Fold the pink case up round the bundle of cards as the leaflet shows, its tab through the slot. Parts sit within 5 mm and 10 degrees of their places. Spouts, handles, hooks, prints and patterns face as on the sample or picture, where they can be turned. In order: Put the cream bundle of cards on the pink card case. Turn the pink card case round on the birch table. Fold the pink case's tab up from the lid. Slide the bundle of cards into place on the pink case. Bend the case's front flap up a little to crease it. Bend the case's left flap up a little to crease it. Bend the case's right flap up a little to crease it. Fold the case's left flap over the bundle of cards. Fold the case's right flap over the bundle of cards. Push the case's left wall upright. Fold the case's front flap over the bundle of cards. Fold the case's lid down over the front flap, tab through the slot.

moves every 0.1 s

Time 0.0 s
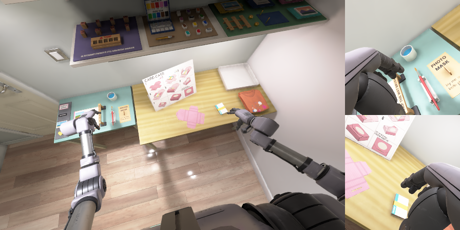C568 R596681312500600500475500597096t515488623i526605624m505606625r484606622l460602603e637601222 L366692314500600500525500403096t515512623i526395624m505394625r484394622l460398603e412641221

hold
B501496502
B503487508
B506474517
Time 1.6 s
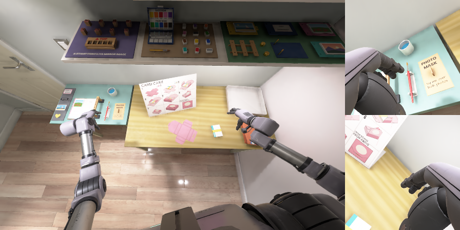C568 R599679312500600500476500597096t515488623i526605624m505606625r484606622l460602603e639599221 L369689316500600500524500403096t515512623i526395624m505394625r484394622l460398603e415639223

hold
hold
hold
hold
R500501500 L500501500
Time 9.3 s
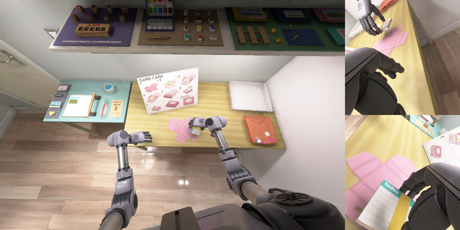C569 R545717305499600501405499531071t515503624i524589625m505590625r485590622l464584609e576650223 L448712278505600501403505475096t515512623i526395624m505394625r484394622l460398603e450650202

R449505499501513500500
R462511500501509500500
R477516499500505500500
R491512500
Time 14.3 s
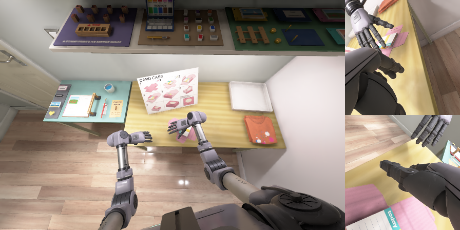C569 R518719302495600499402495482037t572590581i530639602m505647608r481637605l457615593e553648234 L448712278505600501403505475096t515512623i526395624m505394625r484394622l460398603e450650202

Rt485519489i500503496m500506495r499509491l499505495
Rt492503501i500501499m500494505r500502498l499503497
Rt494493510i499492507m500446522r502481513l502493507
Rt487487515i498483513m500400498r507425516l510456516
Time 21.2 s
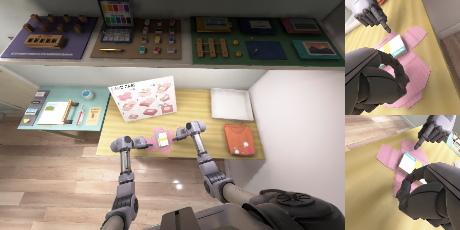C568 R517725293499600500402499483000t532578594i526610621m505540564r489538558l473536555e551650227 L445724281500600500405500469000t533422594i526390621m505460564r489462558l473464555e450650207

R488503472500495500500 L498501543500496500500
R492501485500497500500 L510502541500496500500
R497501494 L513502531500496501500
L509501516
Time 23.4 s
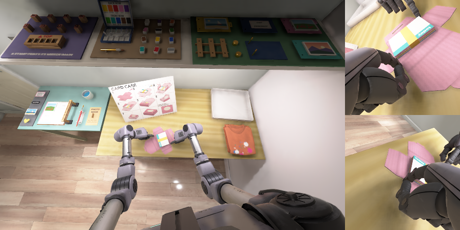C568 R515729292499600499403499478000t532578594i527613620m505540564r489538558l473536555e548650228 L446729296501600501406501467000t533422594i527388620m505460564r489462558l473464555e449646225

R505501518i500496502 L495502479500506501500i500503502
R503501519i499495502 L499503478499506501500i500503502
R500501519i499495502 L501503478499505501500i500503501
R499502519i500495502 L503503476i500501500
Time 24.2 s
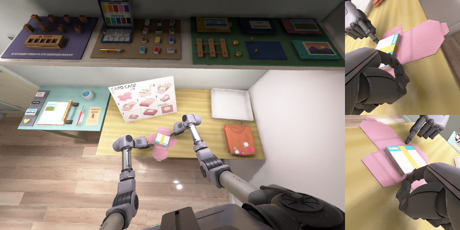C568 R513729308499600499402499479000t532578594i526610621m505540564r489538558l473536555e548647244 L449729279501600501404501474000t533422594i527389621m505460564r489462558l473464555e451650208

R491503509501505499500 L510503483
R493501507501505499500 L508502488
R499495502501503498500 L503496492
R503490496501501499500 L499490493500501501500
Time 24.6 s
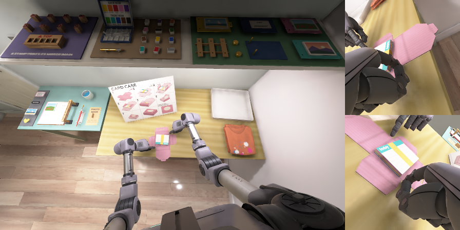C568 R512727310499600500401499484000t532578594i526608622m505540564r489538558l473536555e547646246 L451727275501600501403501474000t533422594i526391622m505460564r489462558l473464555e454651203

R505492476500502504500i500500499 L505489483507499498500
R505497456499503509500i500502499 L514494467513497495500i500499500
R506503442498504511500i500503499 L522503455516496494500i500499499
R503504444499504511500 L525507456518496494500i500499499
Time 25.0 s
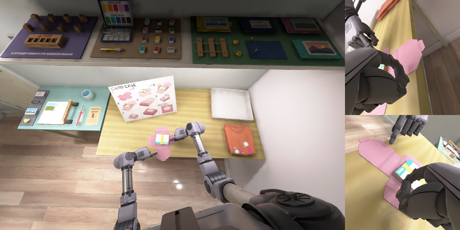C568 R513726292487599499402487488000t532578594i526610621m505540564r489538558l473536555e552650229 L458726262507598520405512471000t533422594i526391622m505460564r489462558l473464555e456650184

R496506447499504512500 L526509459518496493500
R489509448499504512500 L525511459518496493500i500499500
R485511455498504512500 L522511464518496493500
R485511466498504511500 L518510471516496493500
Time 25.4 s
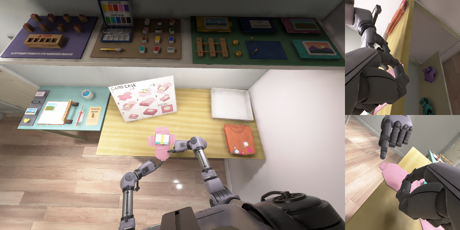C568 R508729271470595498405470494000t532578594i526610621m505540564r489538558l473536555e556650210 L468730247514588545409529471000t533422594i526390621m505460564r489462558l473464555e458644163

R490507482499502507500 L510505485510497496500
L503501495504499499500
R500500501500500501500 L500500501
hold
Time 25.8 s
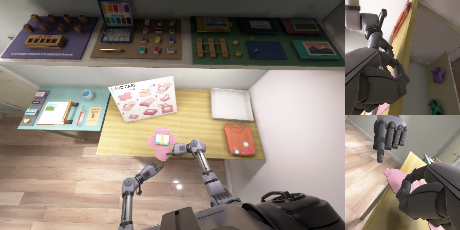C568 R506731268466594498406466496000t532578594i526610621m505540564r489538558l473536555e557649208 L470730245515585550410533471000t533422594i526390621m505460564r489462558l473464555e457642158

hold
R502502504500498500500 L504505501500498499500
R504504507500496500500 L508509503500496499500
R506510506500496500500 L507510506500496500500
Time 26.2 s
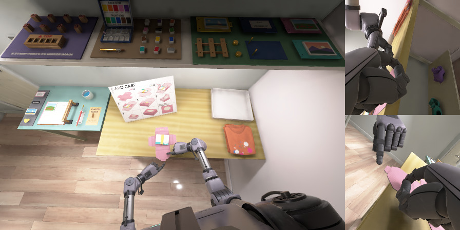C568 R507732270466594497406466492000t532578594i526610621m505540564r489538558l473536555e558650210 L472733246514585551412534468000t533422594i526390621m505460564r489462558l473464555e458643160

R505515502 L502510507
R502511500 L498507508
L498502510
L499497507
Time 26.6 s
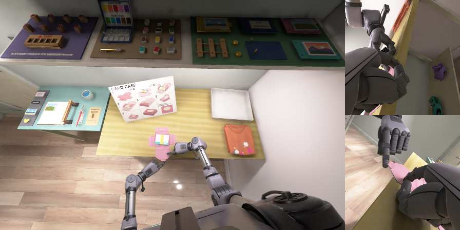C568 R508735270464593496407464491000t532579594i527615619m505540564r489538558l473536555e559651214 L471735249513585551412533467000t533422594i526390622m505460564r489462558l473464555e459645164

R500503499i499494502 L499493505
Rt501499501i499493503 L499492504
L500492504
L500493505500500500500
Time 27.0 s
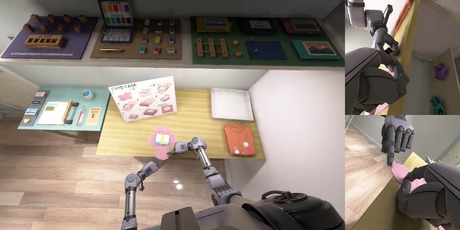C568 R508735270464593496407464492000t533578594i527615619m505540564r489538558l473536555e559651214 L471732250513585551411533467000t533422594i526391622m505460564r489462558l473464555e459644163

Ri499491503 L500495504
Rt500499501i499490504 L500496506i500498499
Ri499490504 L500497507i500497498
Ri499490504 L500500507
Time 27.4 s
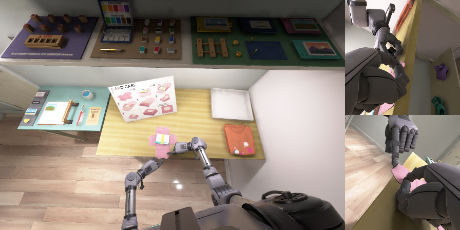C568 R508735270464593496407464492000t533578594i527614619m505540564r489538558l473536555e559651214 L471731253513585551411533468000t533422594i526390621m505460564r489462558l473464555e460645164

Ri499489504 L499502505i500498499
Ri499488504 L499503504i500499500
Rt499499501i499487505 L500503503i500499500
Ri499487505 L501504502
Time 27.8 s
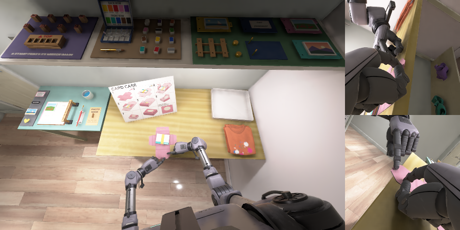C568 R508735270464593496407464492000t533578595i527613620m505540564r489538558l473536555e559651214 L471732255513585551411533468000t533422594i527388620m505460564r489462558l473464555e459645166

Ri499486505 Li500501501
L500500499i500502501
Ri499486504 L500497497
Ri498485504 L501496495i500502501
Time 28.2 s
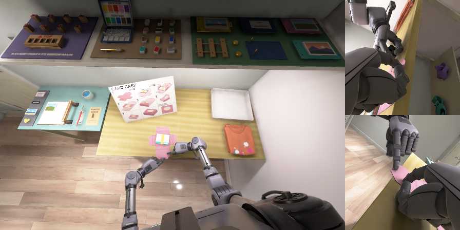C568 R508734270464593496407463492000t532577595i527613620m505540564r489538558l473536555e559651214 L471731254513585551412533467000t533422594i527389621m505460564r489462558l473464555e459645166

L501497494i500502501
Rt501501500i498484505 L501499494i500502501
R502504499501500497500 L501501494
Ri498484505 L501502494
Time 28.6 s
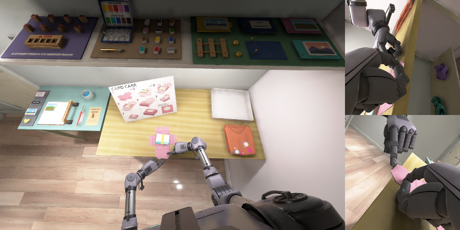C568 R508734270464593497407464492000t533578595i527612620m505540564r489538558l473536555e559651214 L471731252513585551412533467000t533422594i526391622m505460564r489462558l473464555e460644163

Rt500500499i498483505 L501502494i500499500
L501501494
Ri498483505 L501498495499500500500
L495486507496502500500
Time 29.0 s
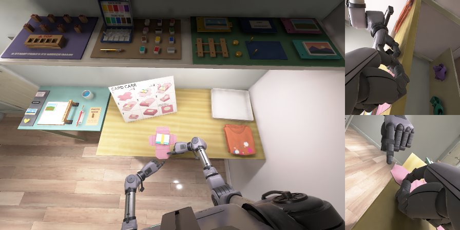C568 R507734270464593497407463492000t533578594i527612621m505540564r489538558l473536555e559651214 L471730249513586549411533467000t533422594i526389622m505460564r489462558l473464555e460644162

Ri498482505 L490476523492504501500
R502505499 L486479540490504502500
L487488549489504501500
R503505499i498482505 L487493554489504501500
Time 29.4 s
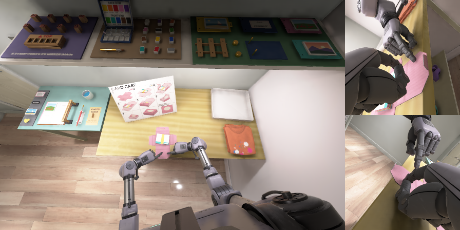C568 R507734270463593497407463492000t533578594i527611621m505540564r489538558l473536555e559651214 L465723267515592536409527469000t533422594i526389622m505460564r489462558l473464555e459648174

L487496553489504501500
L488498551489504501500
Ri498481505 L487498554489504502500
L488500553490504502500
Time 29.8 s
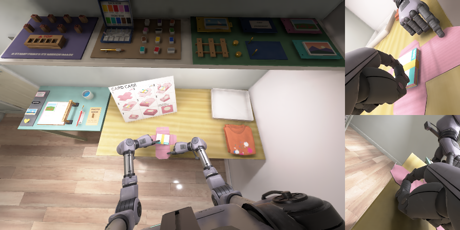C568 R507734270463593497407463492000t533578594i527611621m505540564r489538558l473536555e559651214 L459723289514597519407520470000t533422594i526389622m505460564r489462558l473464555e455651202

L489503550490504501500
L490508542490504501500
Ri498480505 L493511532490504502500
L497509517493503501500
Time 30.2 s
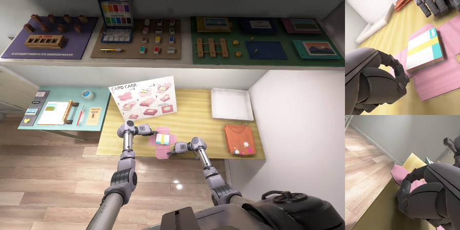C568 R507734270463593497407463492000t533578594i527611621m505540564r489538558l473536555e559651214 L456726305514599504405514474000t533422594i526389622m505460564r489462558l473464555e449643232

hold
hold
Ri498480505
hold
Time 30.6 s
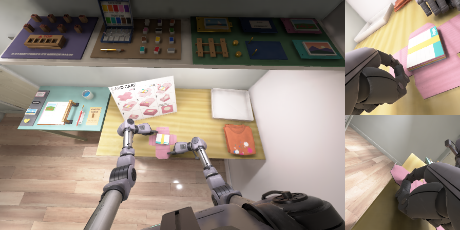C568 R507734270463593497407463492000t533578594i527611621m505540564r489538558l473536555e559651214 L455727305514599503404514474000t533422594i526389622m505460564r489462558l473464555e448641236

hold
hold
Ri498480505 L502500499
hold
hold
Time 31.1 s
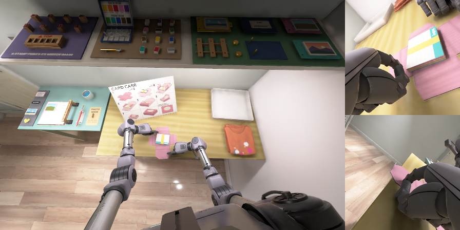C568 R507734270463593497407463492000t533578594i526610621m505540564r489538558l473536555e559651214 L456726305514599503404514474000t533422594i526389622m505460564r489462558l473464555e448641236

hold
L503507502500502500500
L505512503500504500500
L503507500500504500500
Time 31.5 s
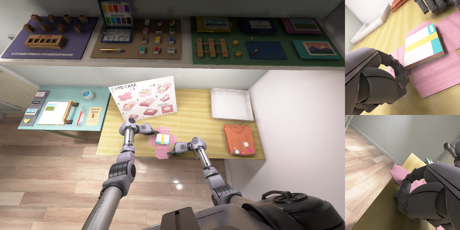C568 R507734270463593497407463492000t533578594i526610621m505540564r489538558l473536555e559651214 L457729306514599503404514478000t533422594i526389622m505460564r489462558l473464555e448638241

Ri498479505 L499502493
L497501490
L497501492
L498500496
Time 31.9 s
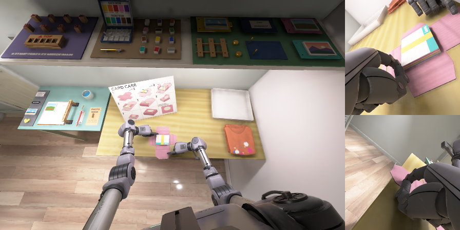C568 R507734270463593497407463492000t533578594i526610621m505540564r489538558l473536555e559651214 L455730302514599503403514479000t533422594i527389622m505460564r489462558l473464555e447640238

hold
hold
L501501499
L501501500
L501501502
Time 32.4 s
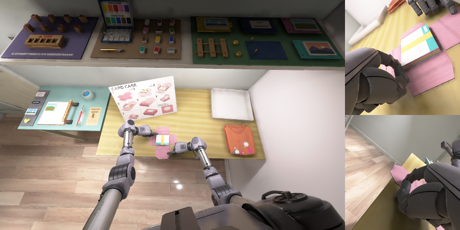C568 R507734270463593497407463492000t533578594i526610621m505540564r489538558l473536555e559651214 L455730303514599503403514478000t533422594i527389622m505460564r489462558l473464555e447640238

R502504498 L501501504i500499499
R497498498 L501503503
R493491500 L500504501
R497492509501501493500 L500504499i500501500
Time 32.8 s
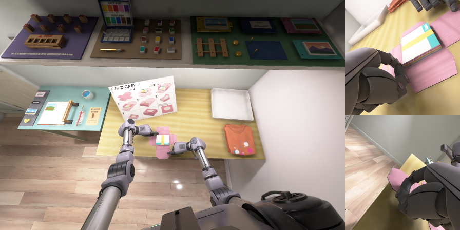C568 R505731271465594497407465492000t533578594i525596625m505540564r489538558l473536555e557650212 L455731304514599503403515478000t533422594i527387620m505460564r489462558l473464555e446638241

R503496521501502490500 Li500503501
R507497529501503489500i500497501 Li500504501
R508498529501503490500i500496500 Li500504502
R506500521501503493500i500498500 Li500504502
